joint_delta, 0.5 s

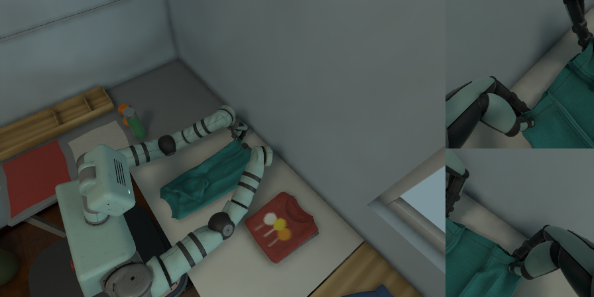R joints 99 18 -27 40 70 -86 56, 773 -17 55, -13 27 -95, 99 9 -11, 0, tips 12 30 105, 18 40 105, 3 41 105. L joints 90 20 -8 55 55 -110 59, 761 126 53, -14 -8 -99, -99 -3 14, 1, tips 14 -23 104, 17 -36 103, 3 -36 104. Torso joints 83. Base. Camera 347 -417 980, 28 49 -83, 84 -54 -3

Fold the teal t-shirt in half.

R421555506758516384650501t502513496i499492497m500497498 L423498534719542383578499t501484495i498509495m501503498
